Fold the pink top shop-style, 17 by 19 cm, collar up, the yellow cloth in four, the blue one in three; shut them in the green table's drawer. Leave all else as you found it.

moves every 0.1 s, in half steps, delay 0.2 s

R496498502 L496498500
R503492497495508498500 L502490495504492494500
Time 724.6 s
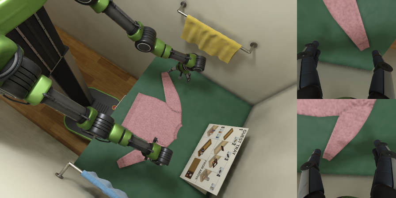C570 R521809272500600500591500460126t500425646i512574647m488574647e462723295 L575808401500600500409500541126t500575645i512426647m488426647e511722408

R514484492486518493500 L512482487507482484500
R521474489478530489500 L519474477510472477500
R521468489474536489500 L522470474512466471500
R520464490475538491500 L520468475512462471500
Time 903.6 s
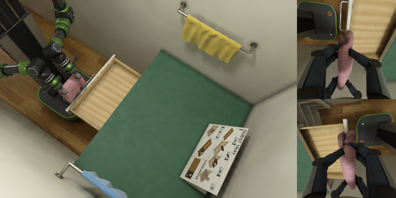C570 R388804364507600495417509555006t500491642i512512645m488514646e285766378 L405804390507600496583492446008t500510641i512486645m488483646e385774485

hold
hold
hold
hold
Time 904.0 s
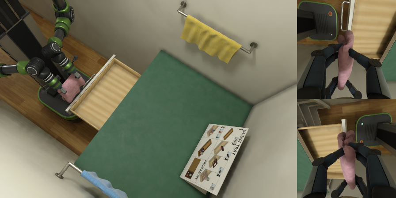C570 R387804365507600495417509555006t500491642i512512645m488514646e284765378 L404804391507600496584492446008t500510641i512486645m488483646e385774486

hold
L501500502
hold
hold
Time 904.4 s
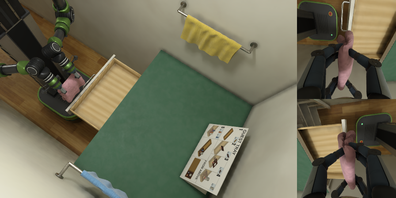C570 R387804365507600495417509555006t500491642i512512645m488514646e284765378 L404804391507600496584492446008t500510641i512486645m488483646e385774486

hold
hold
hold
hold
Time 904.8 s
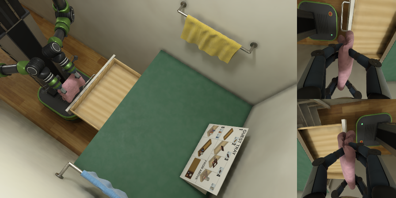C570 R387804365507600495417509555006t500491642i512512645m488514646e284765378 L404804391507600496584492446008t500510641i512486645m488483646e385774486

hold
hold
hold
hold
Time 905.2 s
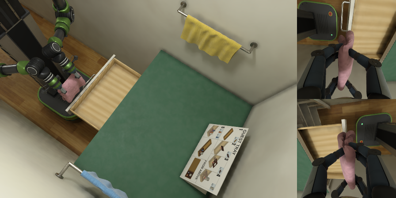C570 R387804365507600495417509555006t500491642i512512645m488514646e284765378 L404804391507600496584492446008t500510641i512486645m488483646e385774486

hold
hold
hold
hold
hold
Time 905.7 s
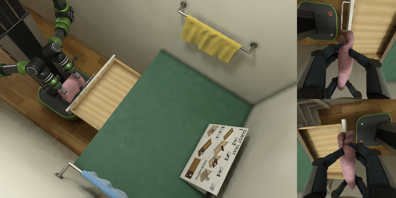C570 R387804365507600495417509555006t500491642i512512645m488514646e284765378 L404804391507600496584492446008t500510641i512486645m488483646e385774486

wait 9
R499500503 L498500501
R497502503 L497502503
R493506505503500501500 L493506505
R490510506 L492510507
R488516507 L489516509501500502500
R484520509501500502500 L487520510
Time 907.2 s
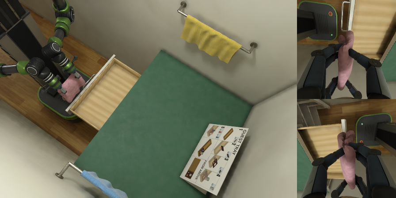C570 R387805365507600495417509555006t500491642i512512645m488514646e284765377 L404805391507600496584492446008t500510641i512486645m488483646e386774486

R485524510502500504500 L485526510502500504500
R485530510 L485530510502500504500
R490536508502500504500 L489536509502500504500
R493540505 L493540505
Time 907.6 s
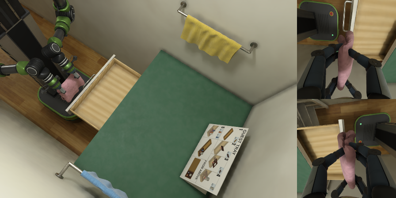C570 R385807366506600496417507555006t500491642i512512645m488514646e282764377 L402807392506600496584493446008t500510641i512486645m488483646e386774488

R497544503 L497544503
R498546501 L499546503
R498548501 L499548503
R498548501 L501548502
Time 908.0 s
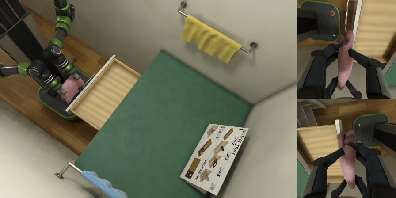C570 R384814367504600497416505555005t500491642i512512645m488514646e281764376 L401814393505600497584495446008t500510641i512486645m488483646e386773490

R500546500 L502546499
R504542498 L504542498
R512538493 L512540493
R521536487 L521536487
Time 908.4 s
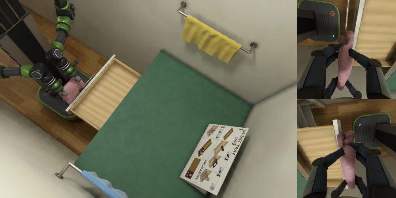C570 R384822367504600497416505555005t500491642i512512645m488514646e281764376 L401822393504600497584495445008t500510641i512486645m488483646e386773491

R527534482 L528534484
R533532480 L531532481
R533528480 L533528480
R535526479 L535526479
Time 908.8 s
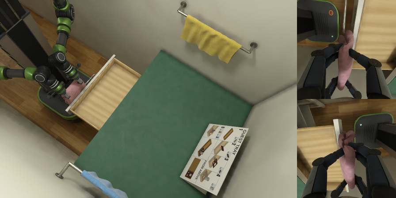C570 R386829366504600497416505555005t500491642i512512645m488514646e284765378 L403829392504600497584495446008t500510641i512486645m488483646e385773489

R535524479 L535524479
R534522477 L534522477
R534520477 L537520479500500500500
R536520477 L537520479
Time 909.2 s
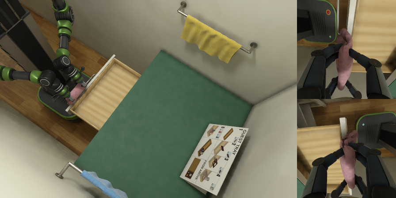C570 R392833362504600497416505555005t500491642i512512645m488514646e290768380 L409834388504600497584495445008t500510641i512486645m488483646e384774485

R537518479 L537518479
R537520479 L537518479
R537518479 L536518477
R536518477 L537520479500500500500
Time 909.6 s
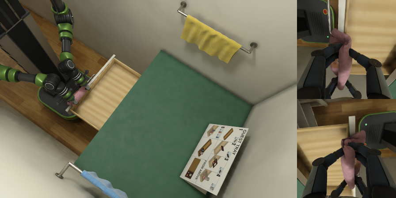C570 R398837358504600497416505555006t500491642i512512645m488514646e297770382 L415837384504600498584495446008t500510641i512486645m488483646e384775480

R536518477498502501500 L534520477
R536520477 L536518477501500502500
R535518479 L534518477
R537518479498500501500 L537518479
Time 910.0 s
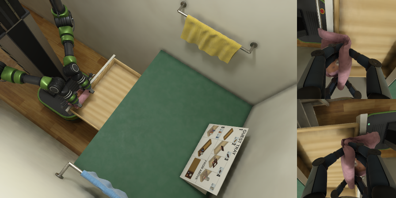C570 R404840354504600497417505555006t500491642i512512645m488514646e304772382 L421841380504600498584496446008t500510641i512486645m488483646e385775475

R535518479498502501500 L535518479
R535520479498502501500 L537518479500500500500
R535520479 L535520479
R534520477 L535520479501500502500
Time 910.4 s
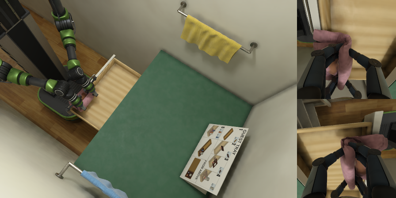C570 R410844350503600496417505555005t500491642i512512645m488514646e311774381 L427844376503600498584497445008t500510641i512486645m488483646e386775469

R535520479498500501500 L535520479
R535520479 L534520477
R535520479 L535520479
R534520477501502502500 L535520479
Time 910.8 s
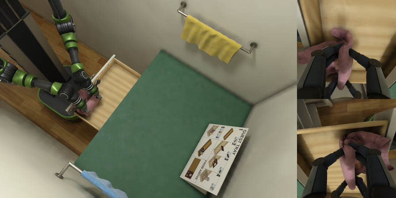C570 R416847347503600496417505556005t500491642i512512645m488514646e318775379 L433847373502600499584498445008t500510641i512486645m488483646e388775463

R534520477 L535520479501500502500
R535518479 L535520479
R537518479 L534520477
R535518479 L536518477
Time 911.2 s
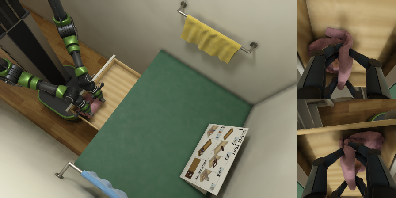C570 R422851343501600496417504556005t500491642i512512646m488514646e326775378 L439851369502600499584498445008t500510641i512486645m488483646e391774456

R534518477498500501500 L535518479
R535516479 L537516479500500500500
R535516479501500502500 L535514479501500502500
R533514480 L531514481
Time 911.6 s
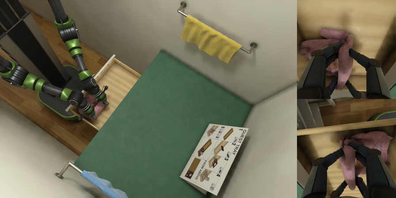C570 R428854339501600496418503556005t500491642i512512646m488514646e333775375 L445855365501600499584499445008t500510641i512486645m488483646e395772450

R529512482 L527512482
R524510484 L524510486
R517506489 L520506490
R516504491 L516504491500500500500
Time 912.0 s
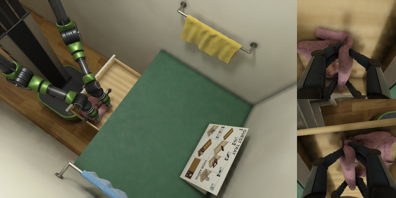C570 R434857336500600496417503556005t500491642i512512646m488514646e341774373 L451857361500600500584500445008t500510641i512486645m488483646e399770443

R510504494 L510504494
L507502495
R504500498
hold
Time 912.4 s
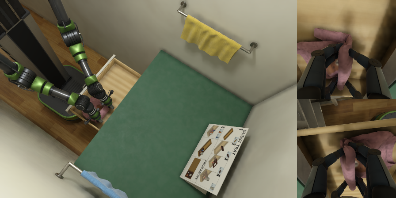C570 R437858334500600496417502556005t500491642i512513646m488514646e345773371 L454859359500600500584500445008t500510641i512486645m488483646e402768439

hold
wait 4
R498500501501502502500
hold
hold
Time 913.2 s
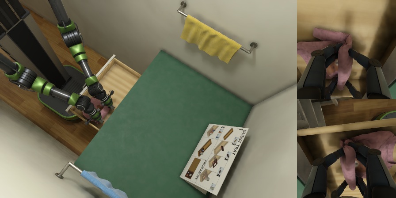C570 R437859333500600496417503556005t500491642i512513646m488514646e346773371 L454859359500600500584500445008t500510641i512486645m488483646e402768439

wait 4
Rt500515493i500485493m500484493 Lt500486494i500514494m500516494
Rt500505498i500493497m500492496 Lt500495499i500507498m500510497
Rt500495503i500502500m500501500 Lt500505503i500499501m500502500
Rt500491504i500505501m500503501 Lt500508504i500496501m500499500
R498498501t500488503i500508501m500506500 Lt500511503i500494501m500497500
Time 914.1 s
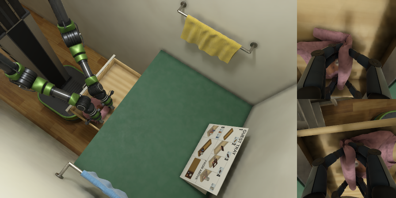C570 R437859333499600496418502557006t500490642i512513646m488514646e346773371 L454859359500600500584500445009t500511642i512486645m488483646e402768439

Rt500490502i500507501m500506500 Lt500509502i500494500m500497500
R499496503t500492501i500504500m500504500 L499496503i500496500m500497500
Rt500498500i500501500m500501500 Lt500503500i500499500m500499500
R499498503t500499499i500502500m500502500 Li500498500m500498500
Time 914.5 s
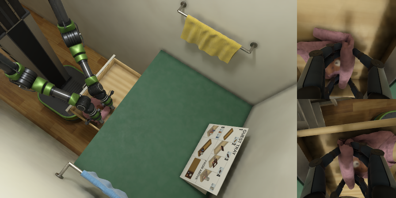C570 R437859333499600496418502557026t500478646i512520647m488520646e346773371 L454859359500600500584500445026t500523646i512480647m488480647e402768439

Rt500501499 L498498501t500500499
R498498501t500498500i500504500m500504500 Lt500502500i500496500m500496500
L498498501
Lt500501500
hold
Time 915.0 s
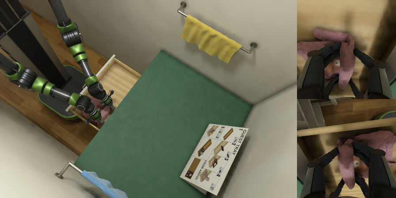C570 R437858333499600496418502557029t500476645i512522647m488522646e346773371 L454859359500600500584500445030t500525646i512478647m488478647e402768439

R497498503t500497500i500503500m500503500 Lt500502500i500497500m500497500
Ri500503500 L497498503
hold
hold
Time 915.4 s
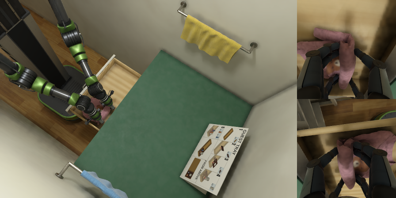C570 R437858333499600496418502557036t500473646i512525647m488526647e346773371 L454859359500600500584500445036t500527646i512474647m488474647e402768439

Rt500497500i500503500m500503500 L498498501t500503500i500497500m500497500
R498498501i500503500
hold
hold
Rt500497500i500503500m500503500 Lt500503500i500497500m500497500
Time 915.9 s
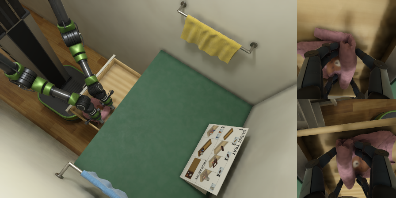C570 R437858334499600496418502557042t500470646i512529647m488529647e346773371 L454858359500600500584500445042t500530646i512471647m488471647e402768439

R499496503 L499496503
hold
hold
Rt500497500i500503500m500503500 Lt500503500i500497500m500497500
Rm500503500
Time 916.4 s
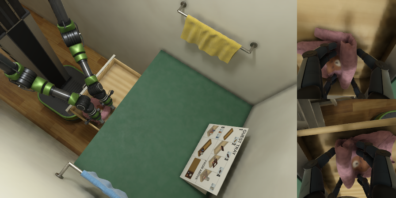C570 R437858334499600496418502557049t500466646i512532647m488532647e345773371 L454858359500600500584500445049t500533646i512468647m488468647e402768439

R498498501 L498498501
hold
Rt500497500i500504500m500503500 Lt500503500i500497500m500497500
Rm500503500
Ri500503500
hold
Li500499500
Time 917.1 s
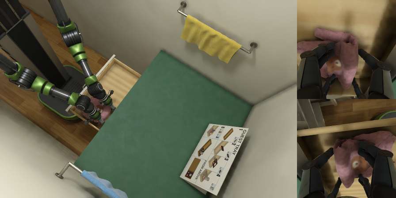C570 R437858334499600496418502557058t500462646i512537647m488537646e345773371 L454858359500600500584500445058t500538646i512463647m488463647e402768440

L499498503
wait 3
R500494500497498497500 L500494500498500496500
R502490499495498493500 L502488499497500493500
R502478499494496490500 L502476499494500491500
R502466499494498490500 L502462499494500490500
R499452503 L498448501
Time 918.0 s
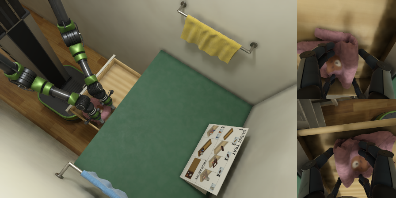C570 R437857333501600495418503557059t500461646i512537646m488537646e344773372 L454858359501600499584499445058t500538646i512463647m488463647e401769440

R497440503496500495500 L496436502
R497436503497502497500 L497432503
R493438505496502500500 L496436510
R490438506 L494438517
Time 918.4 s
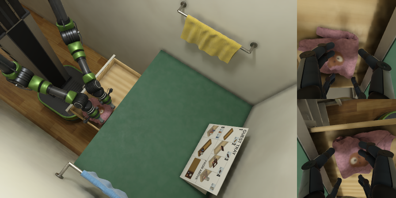C570 R437850333505600492417509556059t500461646i512537647m488537646e340774373 L454850359506600497584493446058t500538646i512463647m488463647e399771444

R483440511496502502500 L492440527
R476440514 L489442537
R473442518 L488444544
R466446518 L485448549
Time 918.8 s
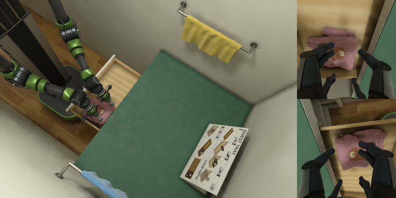C570 R436840334506599490418510556059t500461646i512537647m488537646e336775374 L453840361506600497584493446058t500538646i512463647m488463647e396772449

R466450518 L486454551
R472460516 L488464544
R479472513498502501500 L491474532
R486484508 L495486519
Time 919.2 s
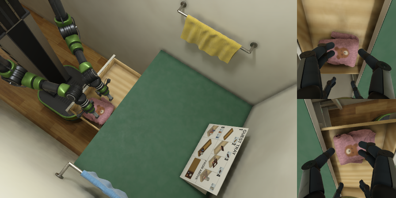C570 R432832337505599489418510557059t500461646i512537647m488537646e330775376 L452832368506600496584493445058t500538646i512463647m488463647e393774457

hold
hold
hold
L500504504
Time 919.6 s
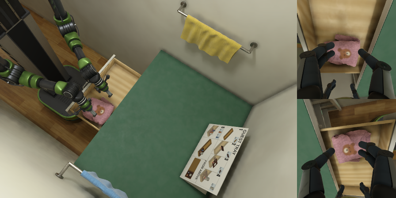C570 R428828338505599489419511557059t500461646i512537647m488537646e328775377 L450828373506600497584493445058t500538646i512463647m488463647e391774460

L504510509502502499500
L508526519504506500500
L512538523507510501500
L513550527508510503500
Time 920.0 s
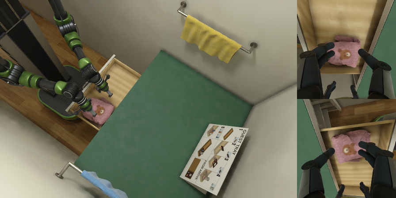C570 R428828338505599489419511557059t500461646i512537647m488537646e328775377 L451829374506600497583494445058t500538646i512463647m488463647e391775460

L514556524510512503500
L511560521509510501500
L509562516508510499500
L505566513504506500500
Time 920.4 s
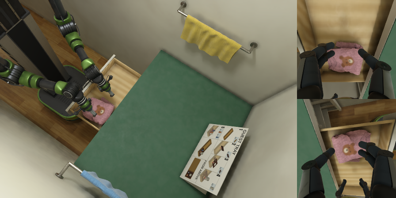C570 R428828338505599489419511557059t500461646i512537647m488537646e328775377 L453837378504600502580498440058t500538646i512463647m488463647e391775461

L504568509503504501500
L501570508
L500570506499502503500
L499568503
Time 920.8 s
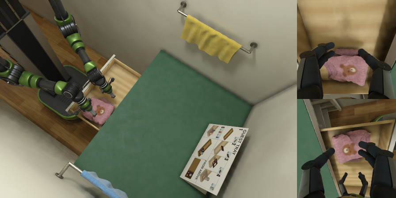C570 R428828338505599489419511557059t500461646i512537647m488537646e328775377 L454849380504600505578500437058t500538646i512463647m488463647e393774459

L498562501
L498550501
L498536501
L497518497
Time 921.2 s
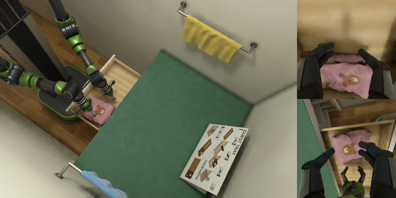C570 R428828338505599489419511557059t500461646i512537647m488537646e328775377 L454860380503600505577501436059t500538646i512463647m488463647e395774457

L496508495
L492502490
L490500487
L489498483
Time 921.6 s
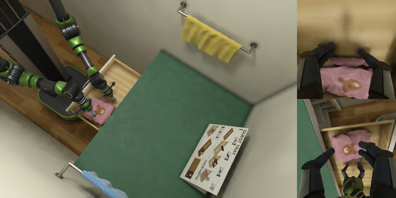C570 R428828338505599489419511557059t500461646i512537647m488537646e328775377 L454863379503600504577501436059t500538646i512463647m488463647e396773455

L489498483
L487498484
L487500484
L487500484
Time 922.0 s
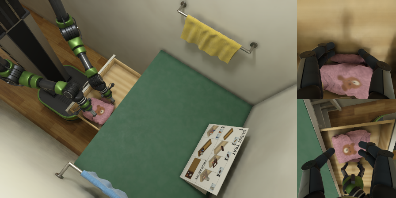C570 R428828338505599489419511557059t500461646i512537647m488537646e328775377 L453863377503600504577500436059t500538646i512463647m488463647e396773453

L487500484
L489498483
L489498483
L490498485
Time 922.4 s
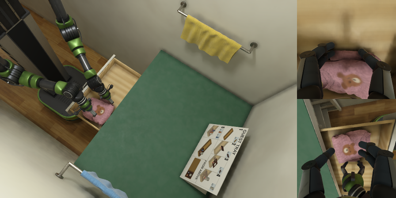C570 R428828338505599489419511557059t500461646i512537647m488537646e328775377 L451864374503600504577500436059t500538646i512463647m488463647e396773451

L491498489
hold
hold
hold
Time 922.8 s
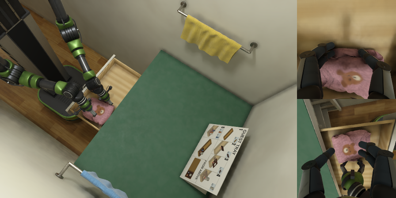C570 R428828338505599489419511557059t500461646i512537647m488537646e328775377 L449863371503600504577501436058t500538646i512463647m488463647e397772450

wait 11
L497500499
L496500495
L494500491
L492498490
L492498490
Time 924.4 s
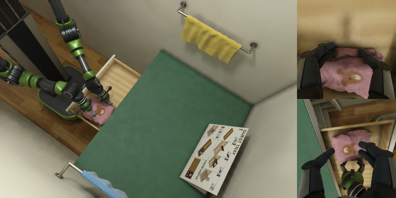C570 R428828338505599489419511557059t500461646i512537647m488537646e328775377 L449864371503600504577500436058t500538646i512463647m488463647e397772449

L491500489
L492500490
L493498492
L496498495
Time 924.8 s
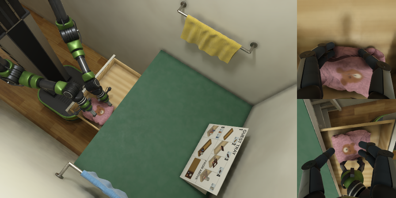C570 R428828338505599489419511557059t500461646i512537647m488537646e328775377 L448864369503600504577501436058t500538646i512463647m488463647e397772448

hold
hold
Lt500501499
hold
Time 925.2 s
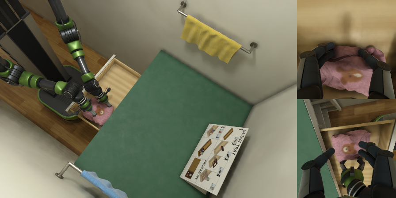C570 R428828338505599489419511557059t500461646i512537647m488537646e328775377 L447864368503600504577501436058t500538646i512463647m488463647e397772447

hold
hold
hold
hold
Lt500500501
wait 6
L499492503
L500486506
L506476515
L512470523
